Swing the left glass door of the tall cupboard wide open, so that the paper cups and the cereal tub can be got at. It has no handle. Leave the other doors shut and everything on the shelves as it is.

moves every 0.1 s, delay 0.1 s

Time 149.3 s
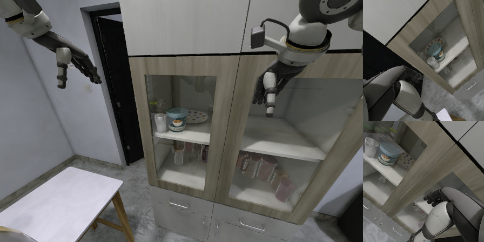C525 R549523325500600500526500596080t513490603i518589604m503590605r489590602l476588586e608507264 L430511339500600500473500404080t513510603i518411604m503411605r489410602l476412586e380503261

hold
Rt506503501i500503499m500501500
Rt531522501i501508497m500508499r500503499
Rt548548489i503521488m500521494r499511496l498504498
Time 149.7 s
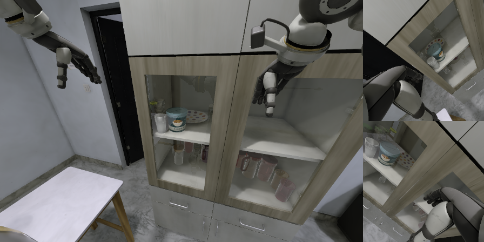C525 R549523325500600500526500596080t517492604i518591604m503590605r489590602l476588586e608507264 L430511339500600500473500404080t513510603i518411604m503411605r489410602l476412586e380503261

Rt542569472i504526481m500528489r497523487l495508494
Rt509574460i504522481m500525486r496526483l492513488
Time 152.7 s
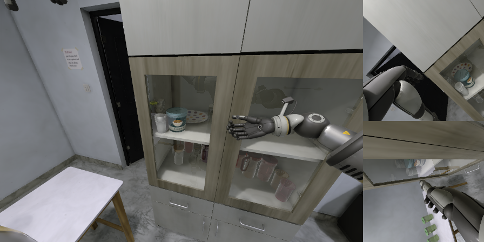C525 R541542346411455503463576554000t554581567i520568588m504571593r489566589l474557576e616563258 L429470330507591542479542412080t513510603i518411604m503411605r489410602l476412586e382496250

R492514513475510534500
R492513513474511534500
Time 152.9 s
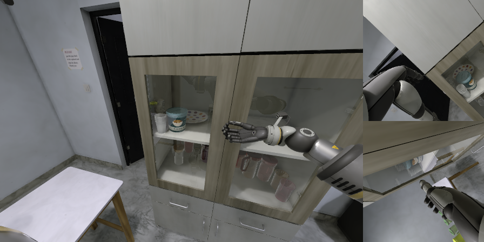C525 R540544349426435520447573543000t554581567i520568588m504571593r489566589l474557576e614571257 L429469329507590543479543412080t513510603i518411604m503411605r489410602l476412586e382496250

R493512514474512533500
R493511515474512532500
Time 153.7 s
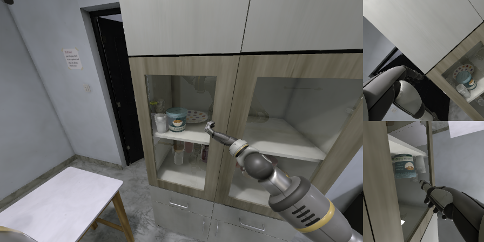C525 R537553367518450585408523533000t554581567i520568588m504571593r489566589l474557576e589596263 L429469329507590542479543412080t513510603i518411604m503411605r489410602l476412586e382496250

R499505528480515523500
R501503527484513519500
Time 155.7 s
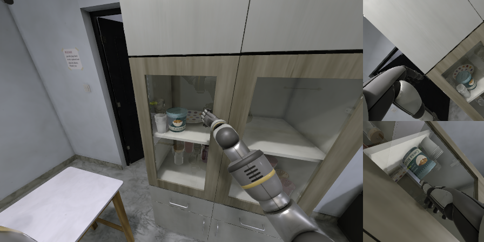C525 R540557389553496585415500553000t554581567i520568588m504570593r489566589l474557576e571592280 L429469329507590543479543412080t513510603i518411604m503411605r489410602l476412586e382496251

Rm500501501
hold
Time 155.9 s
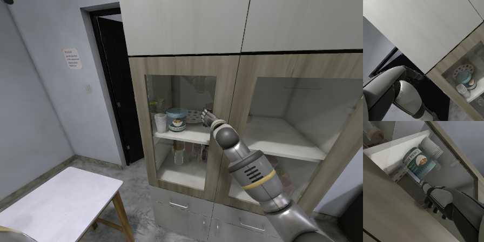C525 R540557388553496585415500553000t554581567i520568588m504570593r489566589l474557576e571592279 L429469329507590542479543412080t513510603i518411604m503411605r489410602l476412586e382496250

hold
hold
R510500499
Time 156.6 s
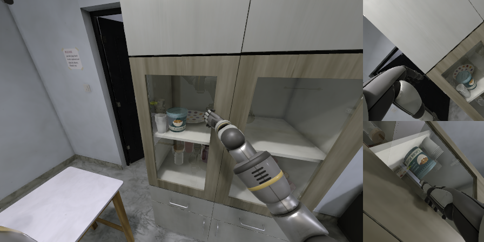C525 R545557387552496585415500552000t554581567i520572588m504574594r489572589l474557576e577592277 L429470329508590542479543412080t513510603i518411604m503411605r489410602l476412586e383496250

R533501500m500495500r500491499
R532500501i500489499m500492500
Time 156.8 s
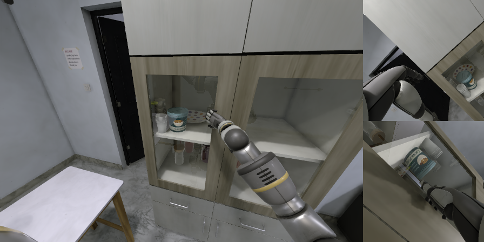C525 R546557386551496586414500551000t554581567i520577588m504578594r489576589l474557576e580592276 L429470329508590542480543412080t513510603i518411604m503411605r489410602l476412586e384496250

Rm500489499r500483498
Ri500485499m500486499r500481498
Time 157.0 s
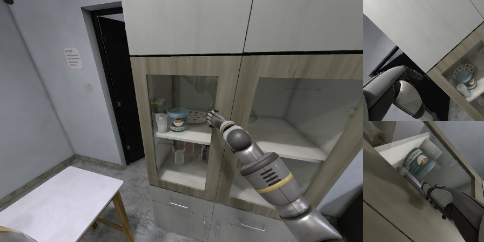C525 R547557386550496586414500550000t554581567i520578588m504580594r489578589l474557576e581591276 L429470329508590542480543412080t513510603i518411604m503411605r489410602l476412586e384496250

Ri500483498m500484498r500479497
Ri500482498m500483498r501478496
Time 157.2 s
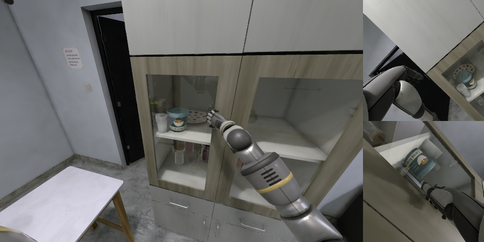C525 R547557386550496586413500550000t554581567i520578588m504579594r489577589l474557576e581591276 L429470329508590542480543412080t513510603i518411604m503411605r489410602l476412586e384496250

R528501501i500480497m500482497r501476495
R527501500i500479496m500481497r501476494
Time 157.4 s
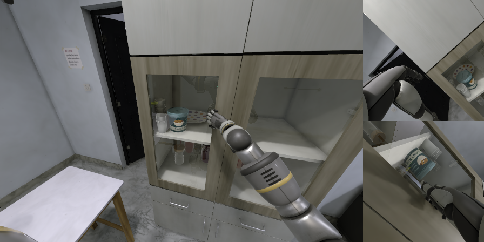C525 R547557386550496586413501550000t554581567i520577588m504578594r489576590l474557576e581591276 L429470329508590542480543412080t513510603i518411604m503411605r489410602l476412586e384496250

R527501498i499478495m500481496
R528501496i499478494m500482495r501476492
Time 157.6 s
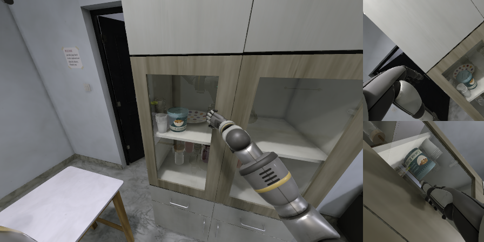C525 R546557386551496586414501551000t554581567i520574589m504575594r489573590l474557576e580591276 L429470329508590542480543412080t513510603i518411604m503411605r489410602l476412586e384496249

R529501494i499478494m500482495r501476491
R529501493i499478493m500482494r501475491
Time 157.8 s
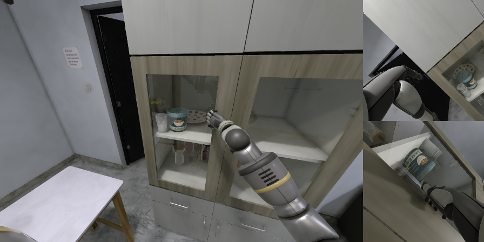C525 R546557385551496586414501551000t554581567i519573589m504574595r489572590l474557576e580592275 L429470329508590542480543412080t513510603i518411604m503411605r489410602l476412586e384496249

R529500491i499477492r501475490
R529500490m501482493r501475489
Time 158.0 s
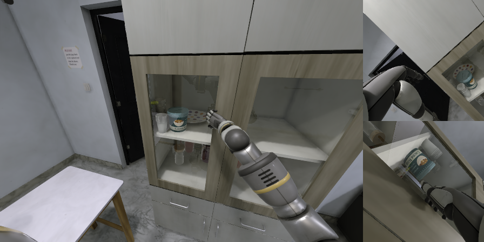C525 R545557385551496586414501551000t554581567i519571589m503572594r488570590l474557576e580592275 L429470329508590542480543412080t513510603i518411604m503411605r489410602l476412586e384496249

R531500491i500478491
R533500493r502478490
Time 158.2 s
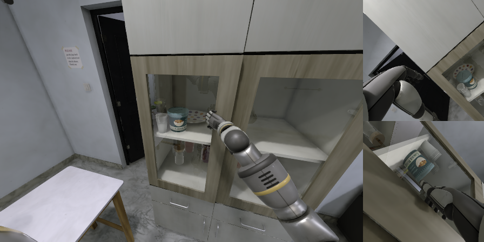C525 R544557383550496586414501551000t554581567i519568587m504569593r488567588l474557576e580593275 L429470329508590542480543412080t513510603i518411604m503411605r489410602l476412586e385496250

R534500494500504501500
R533501492500503501500
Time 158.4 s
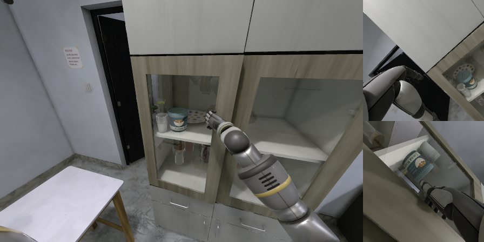C525 R544557382550496586414501550000t554581567i520568587m504569592r489567588l474557576e580593274 L429470329508590542480543412080t513510603i518411604m503411605r489410602l476412586e385496249

R531501489m500487496
R529501486500502501500m500488496
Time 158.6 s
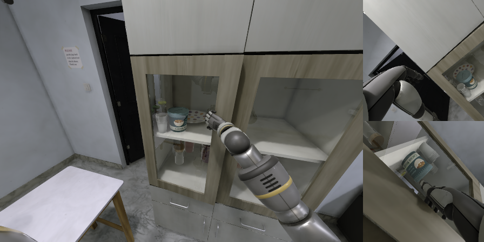C525 R543557381550496587413501550000t554581567i520568587m505568592r489567588l474557576e580594274 L429470329508590542480543412080t513510603i518411604m503411605r489410602l476412586e385496249

R524501482500500501500i499482494
R519501476500499501500m500489496
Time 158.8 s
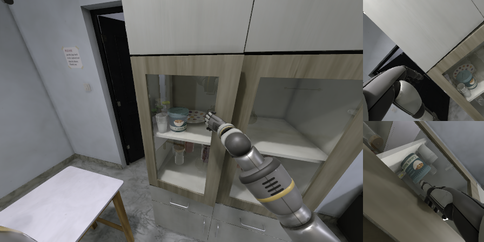C525 R542557378548496588412501548000t554581567i520567587m505568592r489566588l474557576e582594272 L429470329508590542480543412080t513510603i518411604m503411605r489410602l476412586e384496249

R513501471500498501500m500490497
R507501468500497500500m500491497r501480492
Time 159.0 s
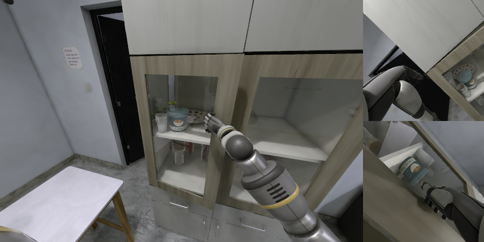C525 R540557374546496589411500546000t554581567i520567587m505567592r489566588l474557576e582595271 L429470329508590542480543412080t513510603i518411604m503411605r489410602l476412586e384496249

R502501467500496500500m500492497
R498501468500495501500m500494498
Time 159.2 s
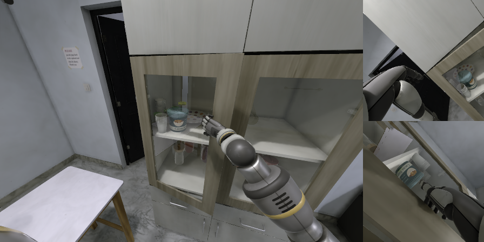C525 R535557366542496591409501542000t554581567i520564587m505564592r489564588l474557576e583597268 L429470329508590542480543412080t513510603i518411604m503411605r489410602l476412586e384496249

R496501471500494501500i499486495m499497498r501483492
R495501476500495501500m499499499r501485492
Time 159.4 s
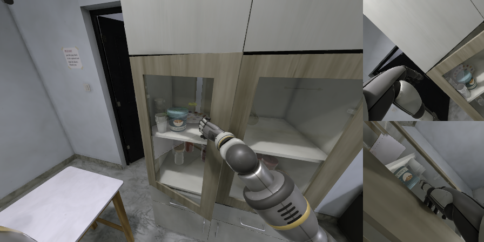C525 R531557361538497593407501538000t554581567i520562587m504563592r489562588l474557576e583599266 L429470329508590542479543412080t513510603i518411604m503411605r489410602l476412586e383496250

R498501482501496500500i499489495m499501499r500486493
R499501488501497500500i499491496m500503500r500488494
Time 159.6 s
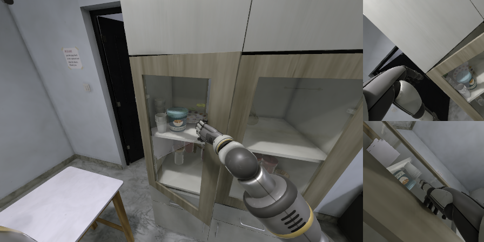C525 R527557358535497594406501535000t554581567i520561587m504563591r489560587l474557576e583599266 L429470329508590542479543412080t513510603i518411604m503411605r489410602l476412586e383496250

R494501498500496501500i499493496m500506502r500489494
R488500506500496501500i499495497m500506502r501491495
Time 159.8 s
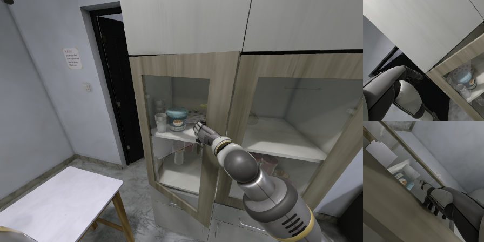C525 R525557358533497594406500533000t554581567i519557585m504566591r489556586l474557576e581599266 L429470329507590542479543412080t513510603i518411604m503411605r489410602l476412586e383496250

R490500506i499500499m500505502r501494497
R495500502501498500500i500507503r501502502
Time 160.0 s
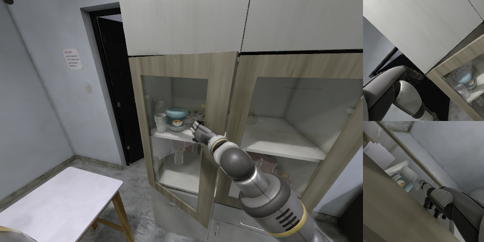C525 R522557360532497595405500532000t554581567i519555584m504569593r489551583l474557576e580599268 L429469329507590543479543412080t513510603i518411604m503411605r489410602l476412586e382496250

R498500500i501510504r500510505
Ri501510503r500512505
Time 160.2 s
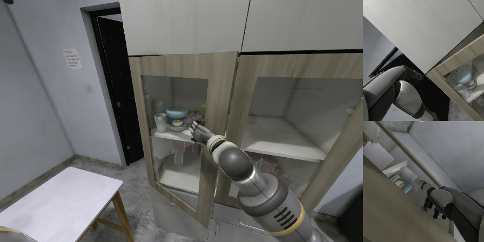C525 R522557360530496595405500531000t554581567i519561587m504570593r490554586l474557576e580599268 L429470329507590542479543412080t513510603i518411604m503411605r489410602l476412586e382496250

R500500499500499500500r499511503
R497500494500495500500
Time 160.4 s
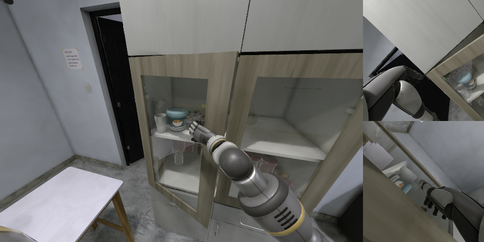C525 R522557359530496595405500530000t554581567i519566588m504570593r489562588l474557576e580599268 L429469329507590542479543412080t513510603i518411604m503411605r489410602l476412586e382496250

R495500487500489500500
R501500477500485500500i500501500
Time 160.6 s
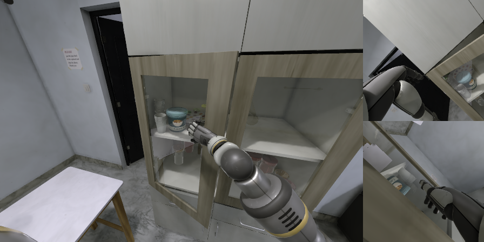C525 R521557357523496597403500523000t554581567i519567588m504570593r489565588l474557576e584597266 L429470329507590542479543412080t513510603i518411604m503411605r489410602l476412586e382496250

R511500470500483500500
R520500471500482500500
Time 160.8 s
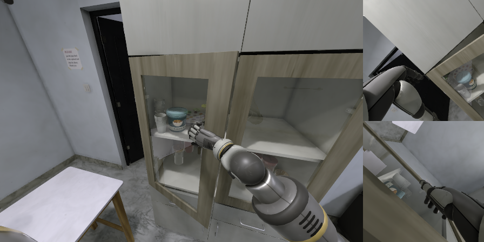C525 R521557352513496599401500513000t554581567i519567588m504571593r489565588l474557576e588596265 L429469329507590542479543412080t513510603i518411604m503411605r489410602l476412586e382496250

R526500477500482500500
R527500484500484500500
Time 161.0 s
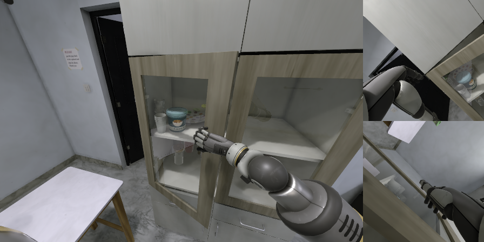C525 R527557345497496600400500497000t554581567i519568588m504571593r489565588l474557576e607585255 L429469329507590542479543412080t513510603i518411604m503411605r489410602l476412586e382496250

R524500489499487500500
R521500491499488499500
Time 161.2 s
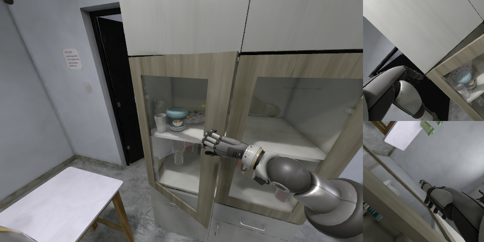C525 R532557342486497599401500486000t554581567i519568588m504571593r489565588l474557576e616573251 L429469329507590542479543412080t513510603i518411604m503411605r489410602l476412586e382496250

R516499495500490500500
R515499500500494501500
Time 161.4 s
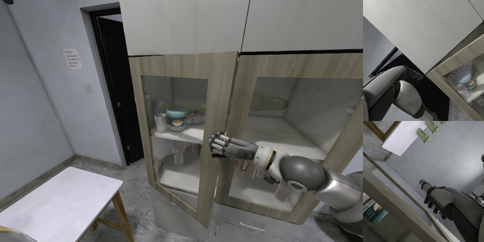C525 R535557341479496598402500479000t554581567i519568588m504571593r489565588l474557576e623558248 L429469329507590542479543412080t513510603i518411604m503411605r489410602l476412586e382496250

R515500502500496500500e508447499
R515500502500496500500e504453500
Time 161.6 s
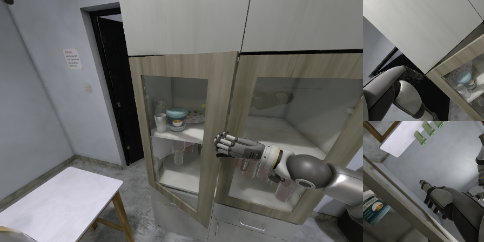C525 R538557341476496597403500476000t554581567i519568588m504571593r489565588l474557576e624553248 L429469329507590542479543412080t513510603i518411604m503411605r489410602l476412586e382496250

R515500501500496500500e502465498
R513501500499495500500
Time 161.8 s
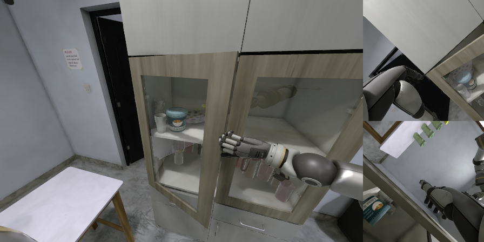C525 R542557342473496596404500473000t554581567i519568588m504571593r489565588l474557576e625539247 L429470329507590542479543412080t513510603i518411604m503411605r489410602l476412586e382496250

R512501501499495500500
R517501507500492500500
